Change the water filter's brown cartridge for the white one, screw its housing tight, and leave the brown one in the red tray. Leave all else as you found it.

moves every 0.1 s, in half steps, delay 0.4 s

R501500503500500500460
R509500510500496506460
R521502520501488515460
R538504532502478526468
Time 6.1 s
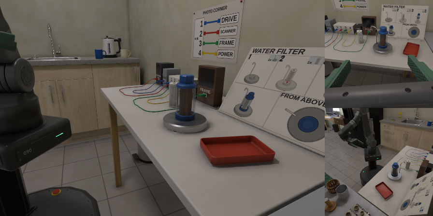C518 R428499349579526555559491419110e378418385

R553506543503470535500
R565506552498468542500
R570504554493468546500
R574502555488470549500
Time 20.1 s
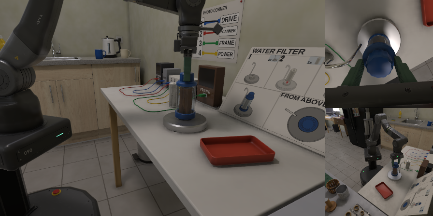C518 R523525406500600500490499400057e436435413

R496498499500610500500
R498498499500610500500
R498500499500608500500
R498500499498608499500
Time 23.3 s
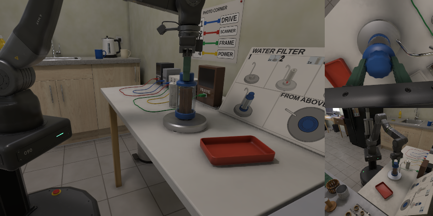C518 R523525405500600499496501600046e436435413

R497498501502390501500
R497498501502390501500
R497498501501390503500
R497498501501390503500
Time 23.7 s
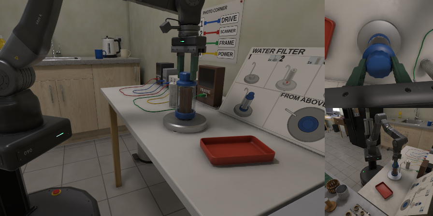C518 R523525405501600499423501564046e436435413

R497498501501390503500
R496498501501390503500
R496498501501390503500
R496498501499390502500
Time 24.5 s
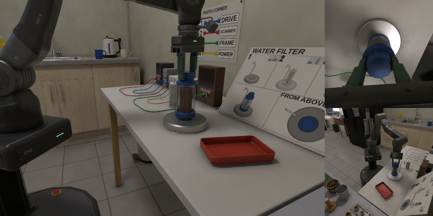C518 R523525405501600500444501417046e436435412

hold
hold
hold
R498498499500546500500
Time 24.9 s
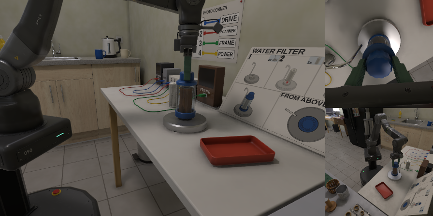C518 R523525406500600500490500401057e436435412

R498498499500592500500
R498498499500608500500
R496498499500608500500
R496498499500610500500
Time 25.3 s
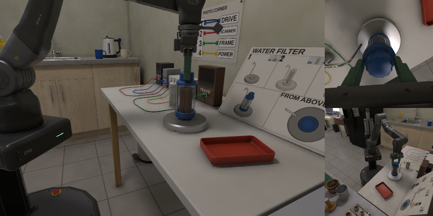C518 R523525406500600500476500403057e436435412

R498498499498610499500
R498500499497610501500
R498500499500608500500
R498498499500608500500
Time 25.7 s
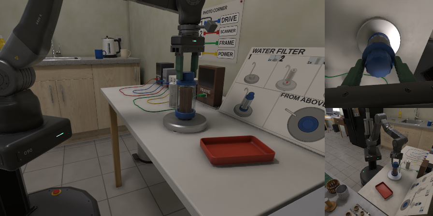C518 R523525406500600501413500451057e436435412

R498496499500610500500
R498498499500610500500
R498500499500610500500
R498498499500610500500
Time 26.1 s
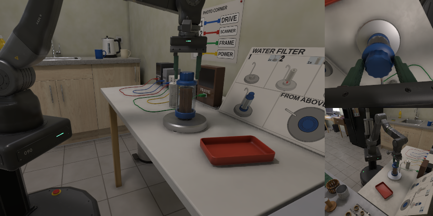C518 R523525406500600500405500531057e436435412

R498498499500608500500
R498498499500608500500
R498498499500610500500
R498498499500610500500
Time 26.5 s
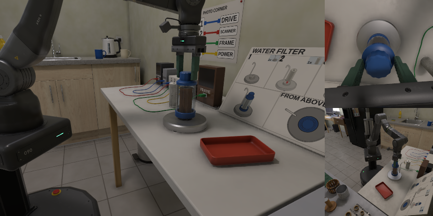C518 R523525406500600500459500591057e436435412

R496498499500608500500
R496498499500608500500
R498498499500610500500
R498498499500610500500
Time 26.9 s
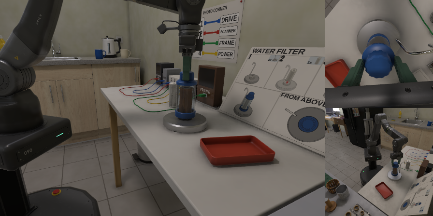C518 R523525406500600500539500592057e436435413

R498500499500602500476
R498498499500568500500
R498498499500522500500
R498498499500462500500
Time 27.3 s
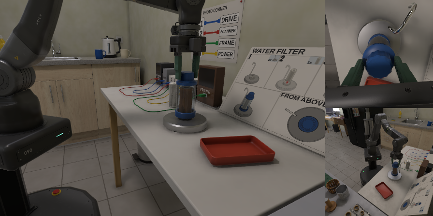C518 R523525406500600500594500533057e436435413

R498498499501414498500
R496498499501392498500
R498498499500390500500
R498498499501390498500
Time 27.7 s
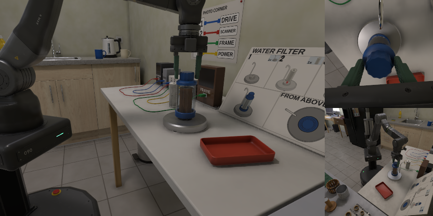C518 R523525406500600500599500516047e436435413

R498498499501390498500
R498498499503390499500
R498498499502390501500
R498498499502390501500
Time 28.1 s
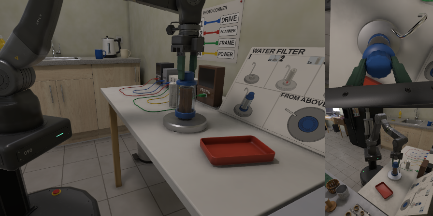C518 R523525405500600500555500583046e436435413

R497498501502390501500
R497498501502390501500
R497498501502390501500
R497498501502388501500
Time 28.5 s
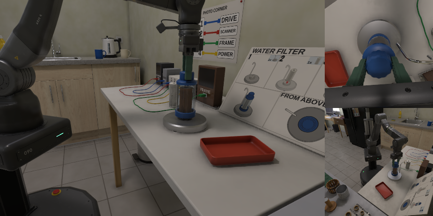C518 R523524405500600499476501597046e436435413

R497496501502388501500
R497496501502390501500
R497496501501390503500
R497494501501390503500
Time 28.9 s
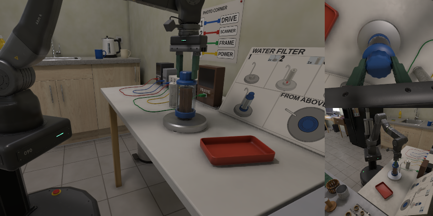C518 R523524405501600499412501547046e435435413

R496494501501390503500
R496494501501390503500
R496492501501390503500
R496492501499390502500
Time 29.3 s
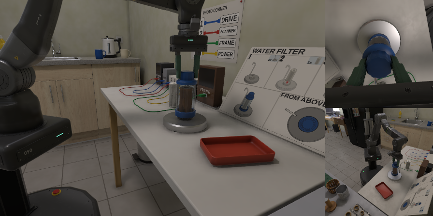C518 R523524405501600500406501466046e435435412

R496492501499398502500
R498496499502436501500
hold
R496498499500496500500
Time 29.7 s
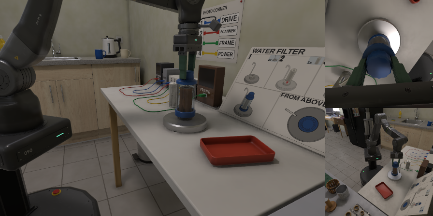C518 R523523406500600500462500407046e435435412

hold
hold
R498480499
R498460499
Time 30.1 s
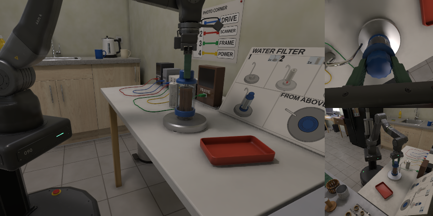C518 R523523406500600500490500400046e435435412

R498434499
R498414499500502500500
R501402498500508500500
R504402499500516500500
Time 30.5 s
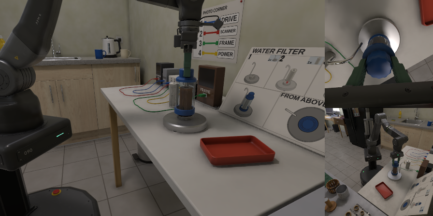C518 R523519406500600500490500400046e434434412

R522422503500538500500
R543450510500558500500
R564484518500574500500
R573508527500582500500
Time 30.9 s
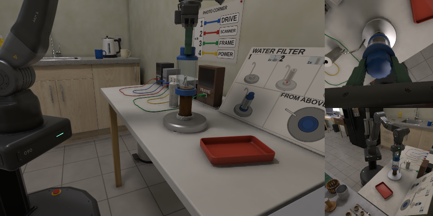C518 R523500406500600500484500401046e431432412

R567528538500584500500
R555538548498586499500
R540546556498586499500
R529554558501586498500
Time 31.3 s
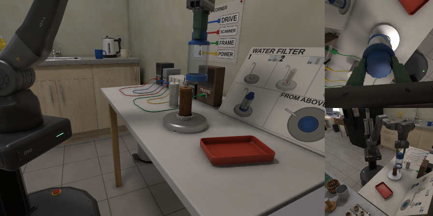C518 R536495409499600500436500423046e444442414

R519564551501586498500
R512572540500584500500
R507580528500584500500
R503580516500578500500
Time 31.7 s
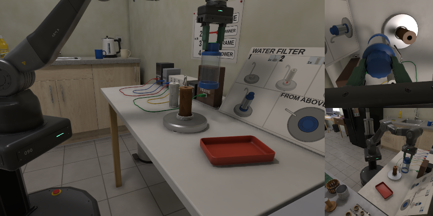C518 R547505421500600500403500477046e454452421

R499566504500552500500
R498548499500526500500
R496524499
R496506499
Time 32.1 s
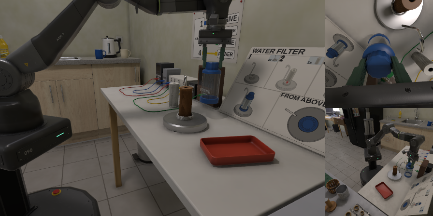C518 R549523428500600500408500538046e457456424

R496496499501500498500
hold
hold
R498504499
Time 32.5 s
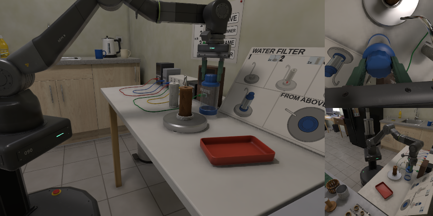C518 R549530428500600500413500549046e457457424

R498512499
R498516499
R499514497500500500522
hold
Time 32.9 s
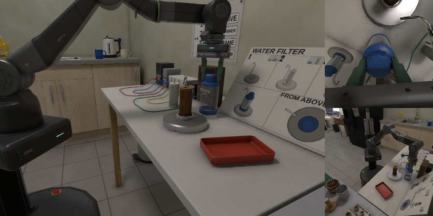C518 R549530428500600500413500549046e457457424

hold
R498502499
hold
hold
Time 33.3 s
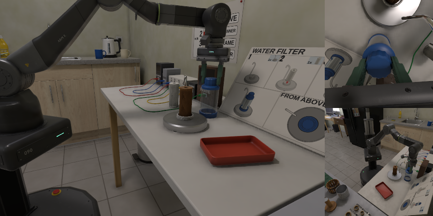C518 R549533428500600500413500549047e458457424

hold
hold
R497472497500500500494
R497446497501506498500
R490436492504534493500
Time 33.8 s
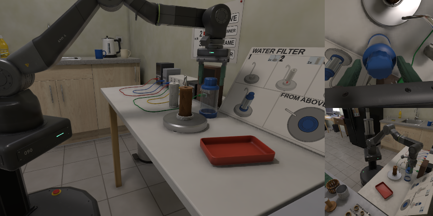C518 R549534428500600500413500549068e458458425

R483444488508564488500
R477456481512584483500
R474474478517592482500
R470484477522596484500
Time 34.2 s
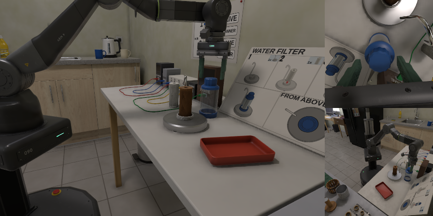C518 R548525428502600501419501558062e455454424

R468490476527596484500
R468492476530596485500
R468494476534594488500
R468498476539592490500
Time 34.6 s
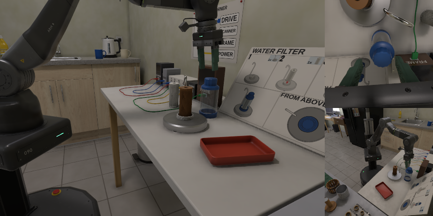C518 R543519424518598507473498596062e442441419

R468500476543592491500
R469502474547590493500
R468504476549588493500
R468504476553586495500
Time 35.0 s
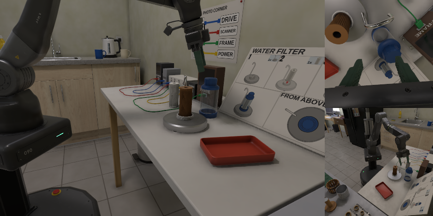C518 R537518419534593513541473587062e430431414

R468506476556584496500
R470508477562580498500
R470510477564578499500
R471514480568574500500
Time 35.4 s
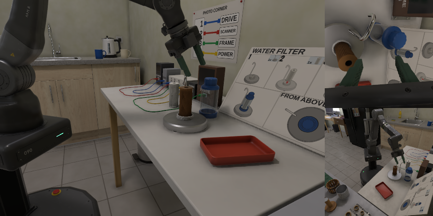C518 R530519414550585518580447529062e419425410

R471516480570572501500
R473518480573568504500
R472520482573562504500
R475524481563550502500
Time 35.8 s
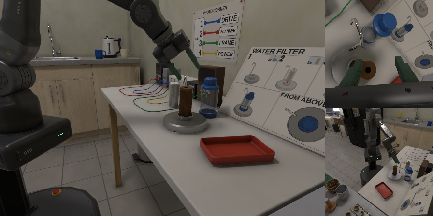C518 R524522409564574523574451454062e413423407

R478524484546536501500
R488516492525518500500
R496504499508504501500
hold
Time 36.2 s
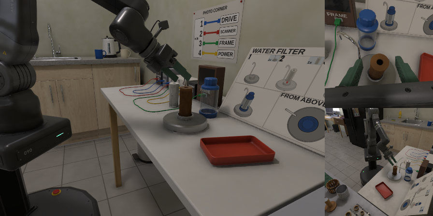C518 R518527404574562526541489410062e411422402

R497498501
hold
hold
hold
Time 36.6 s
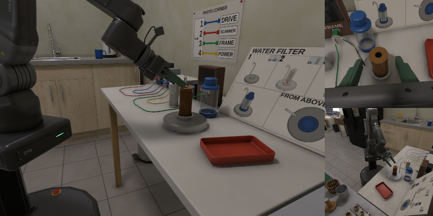C518 R517529403576559527534500406062e412423401

R499498502
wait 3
R514520507
R532542513
R542556514
R542556514500500500494
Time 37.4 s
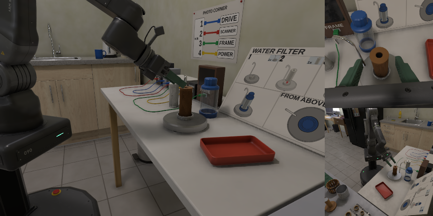C518 R517529404576559527534500406062e412423401

R532544513
R520528509
R509512505
hold
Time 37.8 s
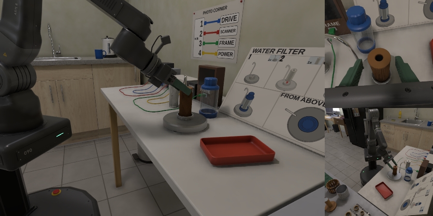C518 R524538406576559527534500406062e426429400

R498498499
R498498499500500500475
hold
hold
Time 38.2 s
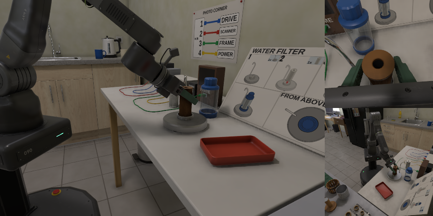C518 R529544408576559527534500406056e430431399

hold
hold
hold
R498482499
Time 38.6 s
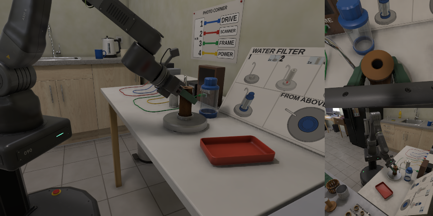C518 R529544408576559527534500406043e430431399

R499466497
R501452492
R508450482
R520458460
R527474446
R526486450
